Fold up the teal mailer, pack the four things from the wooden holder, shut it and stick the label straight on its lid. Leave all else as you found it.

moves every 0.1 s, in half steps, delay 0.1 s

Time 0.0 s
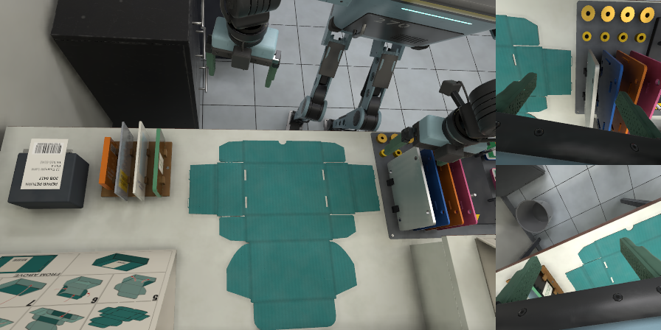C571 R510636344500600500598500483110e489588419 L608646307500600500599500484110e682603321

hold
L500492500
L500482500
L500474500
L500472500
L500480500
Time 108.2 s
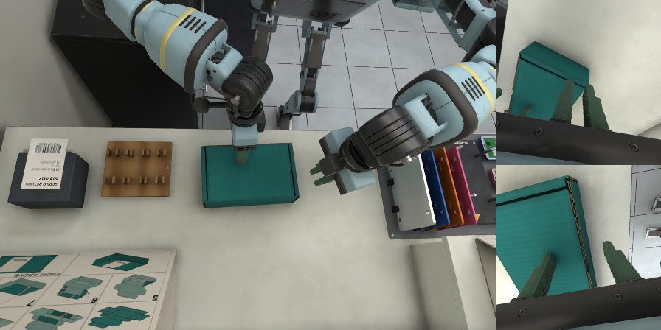C571 R511666315502599485492515599067e449606368 L554651295480598499533506406014e626600342

hold
hold
R498498500502500500497
R486456499e495476510
R466414495498500502496e484456525
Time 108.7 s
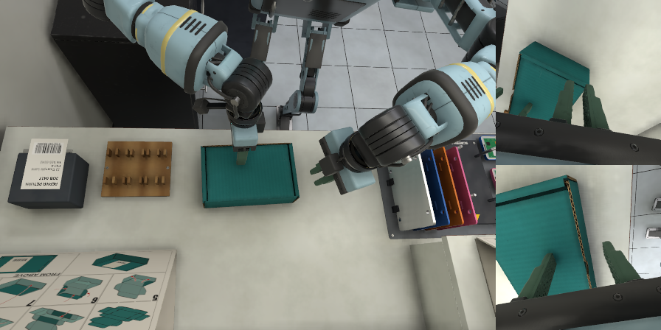C571 R510663315501599486492514599064e448604369 L554651295480598499533506406014e626600342

R430424492488500499500e456472546
R397464487482502498497e430504564
R379490483480502498500e423518576
R377500483478500498500e431526576
R377500483478500498500e439528577
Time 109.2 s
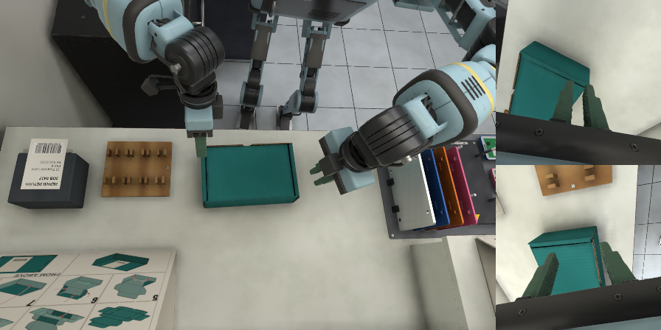C571 R486652312502596472493528596059e435603381 L554651295480598499533506406014e626600342

R379500483478502498496e447528578
R376500489478502498500e453528580
R378502499478502498497
R379502511478502500500
R378504521478500500500
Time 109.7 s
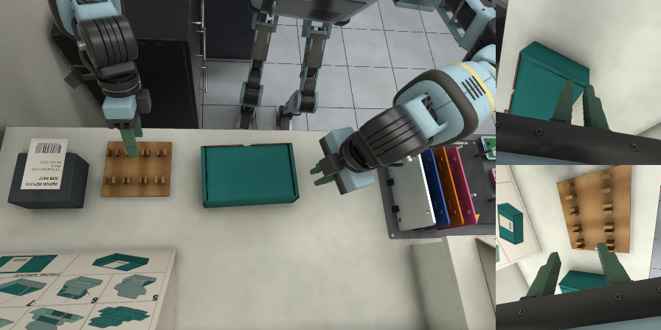C571 R452653310503588453495548588052e421611404 L554651295479598499533506406014e626600342

R379504528478500498500
R381506528478502498496
R382516514478502498500
R390526498480502498500
R432520496488502499500
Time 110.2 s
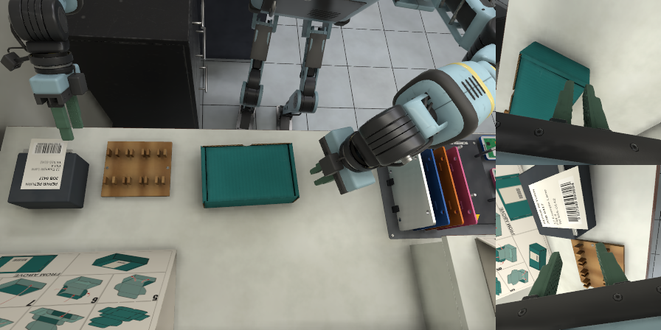C571 R418656316503576435496565576048e415619427 L554651295479598498533506406014e626600342

R478506498
hold
hold
hold
hold
R502500500
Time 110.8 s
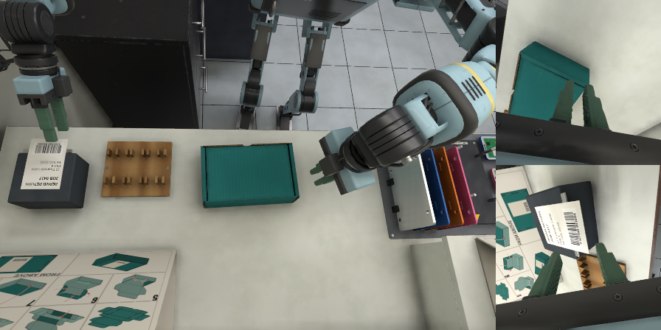C571 R412657316503574433496567574048e415620429 L554651295480598499533506406014e626600342

R504502498
hold
hold
hold
R475512492494500499500
R453522484490500499500
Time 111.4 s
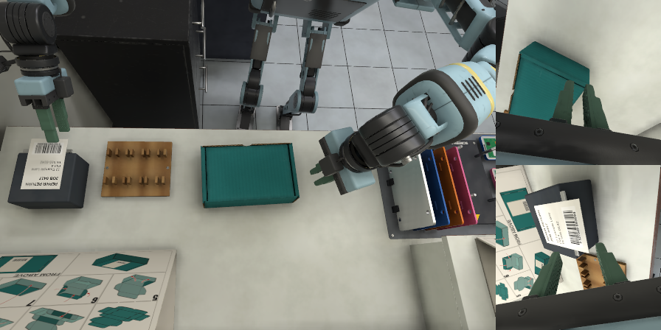C571 R413658316503574433496567574048e415620429 L554651295480598499533506406014e626600342

R465518487
R488506495
hold
hold
R499504492500502500493
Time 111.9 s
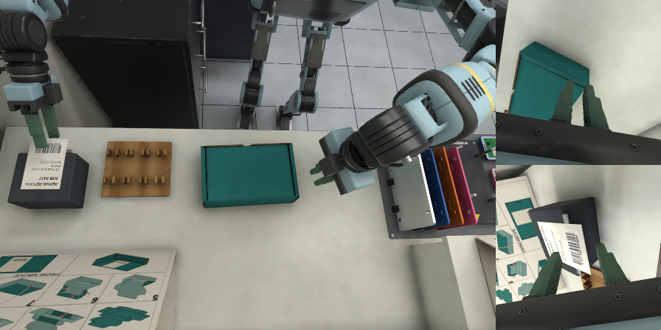C571 R406661313503571430497570571048e415620428 L554651295480598499533506406014e626600342

R499508484498504500490
R500508482498504500500
R497504488500504500492
R499490494
R500478498500500500492
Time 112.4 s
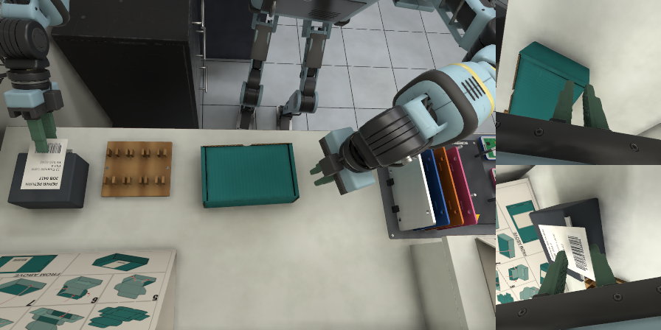C571 R406662310501571429499571571030e415620425 L554651295480598499533506406014e626600342

R500472498
R500474496
R500484498
R500494502
hold
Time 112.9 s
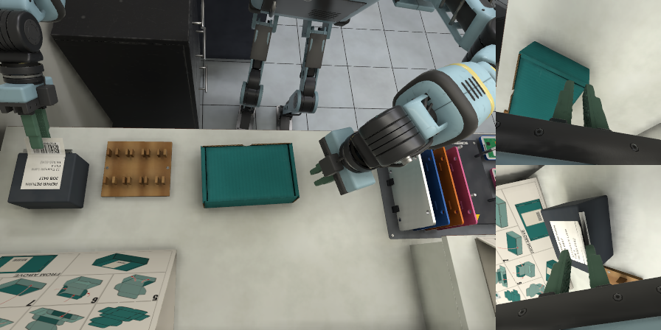C571 R406656310501571429499571571022e415620424 L554651295480598499533506406014e626600342

R500500500500500500478
hold
hold
hold
hold
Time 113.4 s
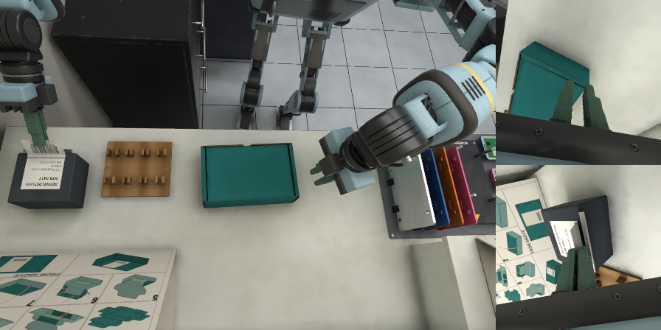C571 R406656310501571430499570571000e415620425 L554651295480598499533506406014e626600342

hold
hold
hold
hold
R505474488
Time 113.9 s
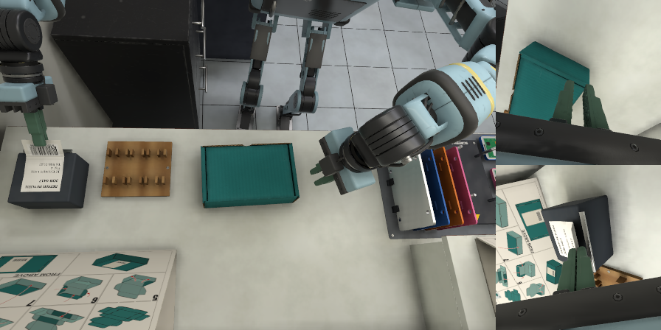C571 R406656310501571429499571571000e415620425 L554651295480598499533506406014e626600342

R512446477
R531424463
R550418458500498502500
R581440467
R604470479500498500500
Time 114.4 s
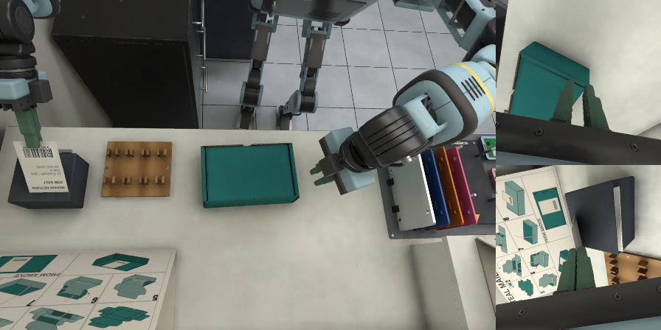C571 R413641303502571429498571571000e417616417 L554651295480598499533506406014e626600342

R616488486e508488477
R619498488e508488473
R621502489500498500500e511490465
R619504490e516488455
R619500490500498500500e518488451
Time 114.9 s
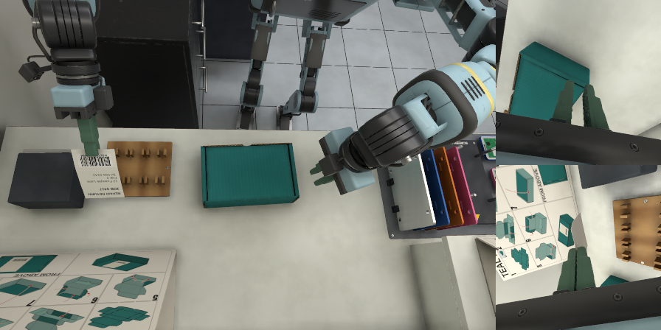C571 R444638298502571429497571571000e419613408 L554651295480598499533506406014e626600342

R619502490500496498500e523486448
R619504492e529484440
R619502494500498500500e533484439
R620502500e540486435
R620504506500498500500e544488436
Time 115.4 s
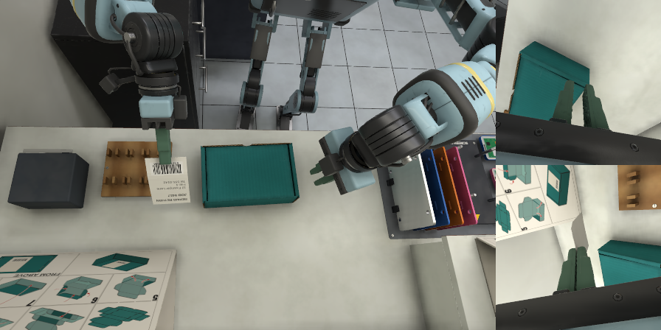C571 R477638295504571429496571571000e427609392 L554651295480598499533506406014e626600342

R619502512e550480438
R609504516500498500500
R565504512
R522498504
hold
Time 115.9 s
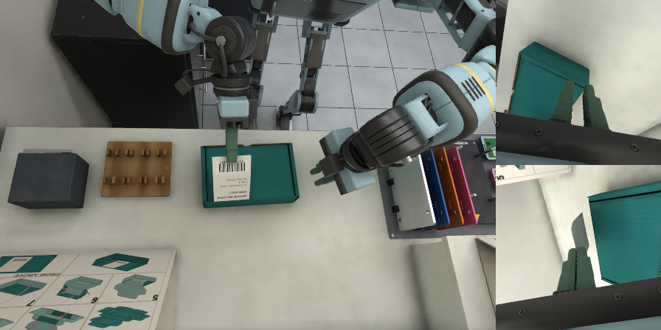C571 R506639298505571429495571570000e439605377 L554651295479598499533506406014e626600342

hold
hold
hold
R498500500
hold
R498500500
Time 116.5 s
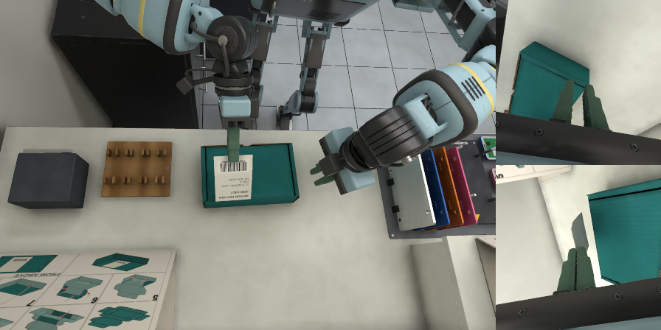C571 R506639298505571429495571571000e439605377 L554651295480598499533506406014e626600342

hold
hold
hold
R528500504
R551502509
R540502505
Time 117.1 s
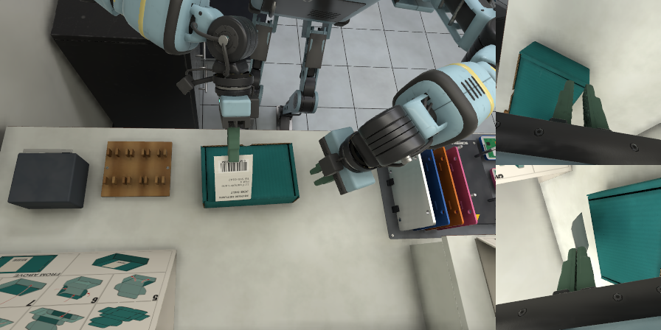C571 R508639298505571429495571571000e440605376 L554651295480598499533506406014e626600342

hold
hold
hold
R499518510
R498536520
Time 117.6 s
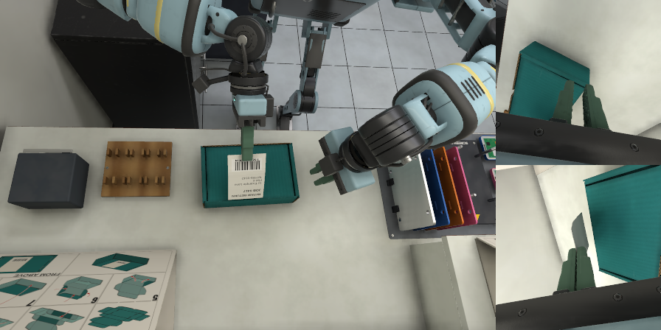C571 R513639299505571429495571571000e443605373 L554651295480598499533506406014e626600342

R496544528
R495548534 L492500499498500502500
R497548534e487516509 L454506496495506514500
R497546532 L412512492492514527500
R498540524 L394514491489516531500
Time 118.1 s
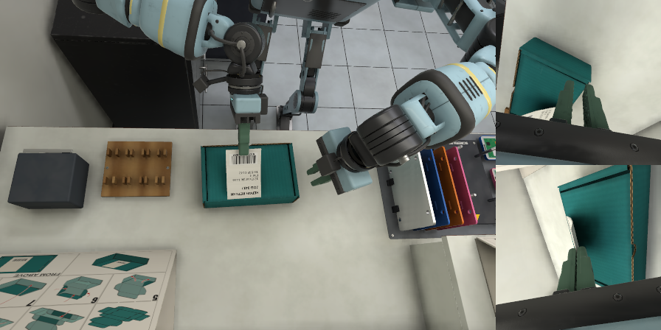C571 R512651306505571429495571570000e439610375 L550651295475597497531505405014e625601342

R497536516 L393514489489516531500e452536498
R499526508 L394518491487516533500e450540496
R500520504 L400524491487516533500e454548498
R500512502 L422534493490514527500e468552501
L448538497492510521500e480546498
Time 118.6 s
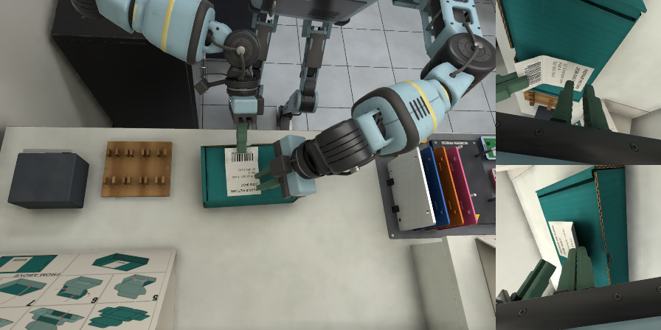C571 R512659310504570429495571570000e438614376 L521656292447585494515502401014e612613341

L476534500e494530499
L492526501e498518500
L500514500500500502500e500508498
L500510500
hold
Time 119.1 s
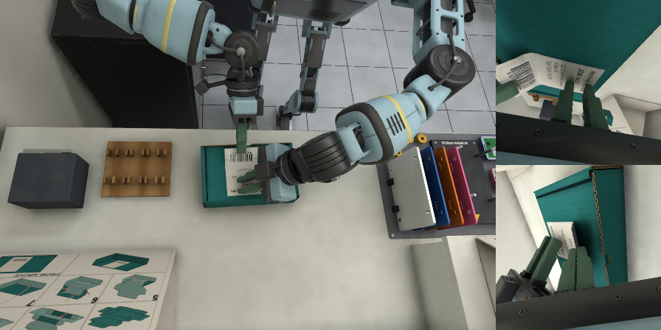C571 R512660310504570429495571570000e438614376 L514663292439579494510500400014e609620341

hold
R500500500500500498518
hold
hold
hold
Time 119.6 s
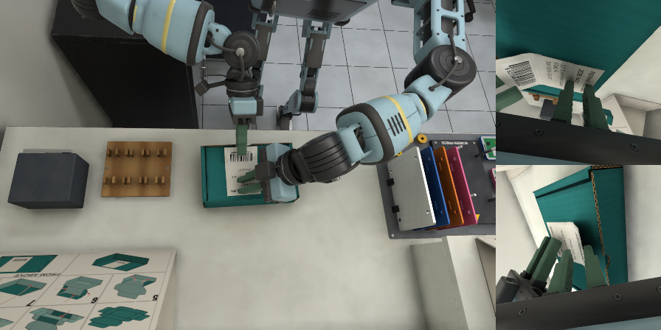C571 R512660310505570429496571570018e438615376 L514663292438578494510500400014e610620341

R499484516502502500505
R493460540506506497500
R472444544511512493505 L500504502
R445444527519520488500 L499494506
R427454504523526484505 L489490533500500498532
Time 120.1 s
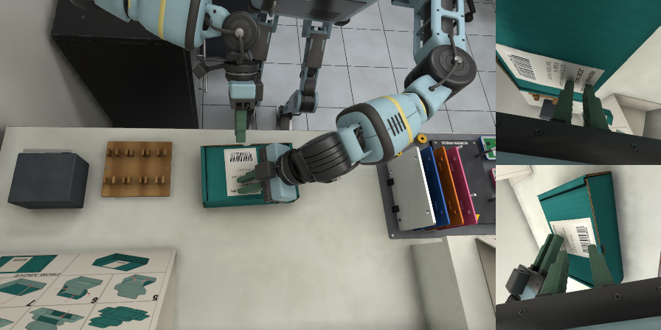C571 R509652317504573432501568573028e435611380 L514663292438578494510500401014e610620341

R419462487526528482500 L470492570
R416468479526528482504e481488532 L468506571
R414468476524528482500e483490529 L485516537
R424472477521524484503e490490519 L497518510
R441480483517520487500
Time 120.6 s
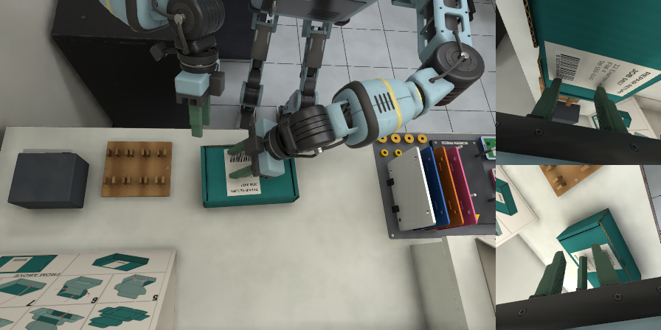C571 R487641315503587450531547583037e428607390 L509663304439579493510500401046e612617341

R461488489511514493500 L504502500
R482494494 L510492501
L526486500
R502498500500500500500 L550490502e552486497
L550504502
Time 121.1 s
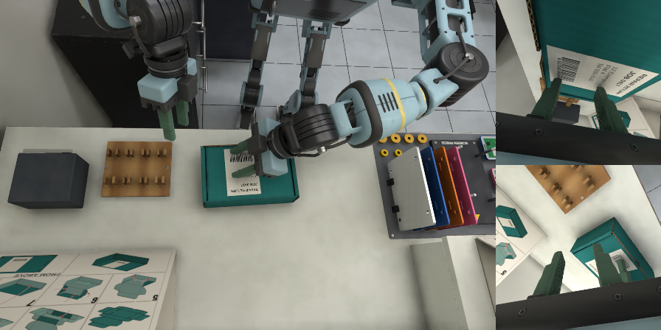C571 R478638312504590457542537583040e427606392 L511662305439579494510500401046e615616340

L524516502
L502518504
L498510502
hold
hold
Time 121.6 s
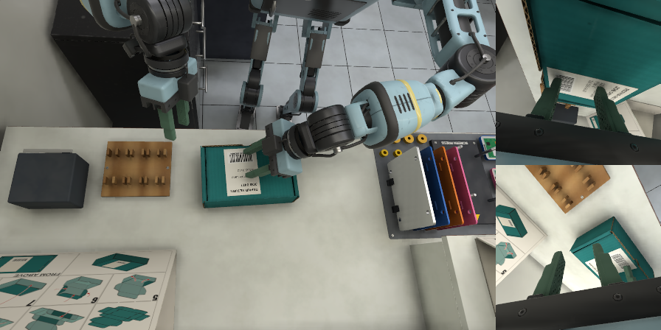C571 R478638313504590458542537583040e427606392 L518663305439579493510499401046e622616340

L520474504505494492500
L542440506507486485500
Re500502500 L559428509507482485500e535430509
L573442514508482483500e547434514
L583454515508482483500e553448515
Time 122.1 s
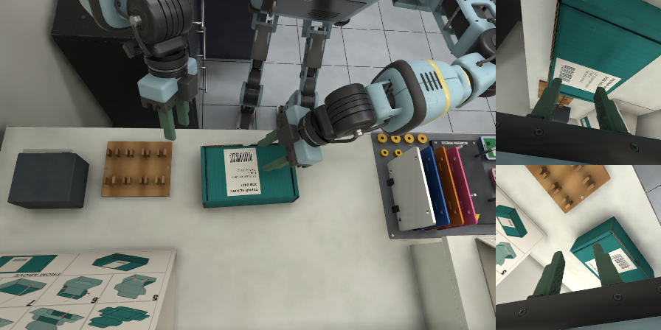C571 R478638313504590458542537583040e427606392 L528652307448585491521502402046e626607341

L585458517508482483500e555456517
R500502500 L585462517508482483500e552456521
L583464517507484485500e550460522
L569470514505486486500
L551478509505488488500
